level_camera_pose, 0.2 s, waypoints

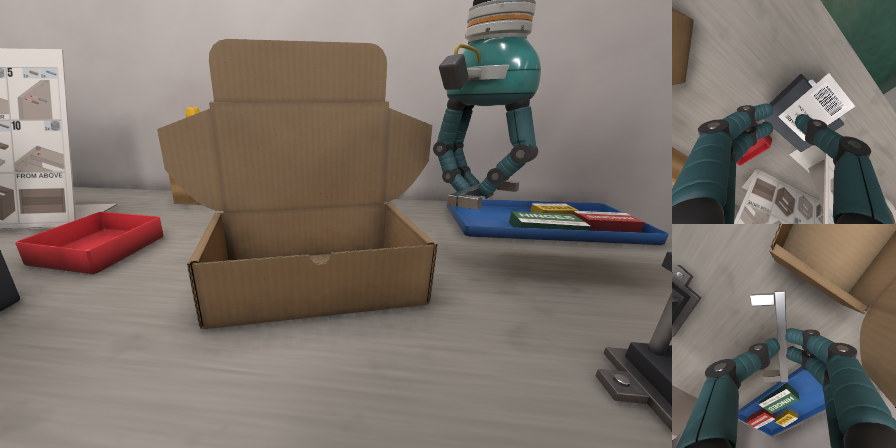R 165 91 369, 2 100 0, -67 1 74, 4, tips 0 -13 144, 12 9 146, -12 8 146. L -369 48 243, 7 100 4, -81 8 -58, 24, tips 0 21 145, 12 -20 146, -12 -20 146. Base. Head -42 21. Camera 210, 0 36 93, 100 0 0
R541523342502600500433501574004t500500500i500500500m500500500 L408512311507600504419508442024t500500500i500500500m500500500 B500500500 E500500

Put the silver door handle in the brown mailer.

R530522335502600499419502558000t500521489i500483492m500484492 Li500499500
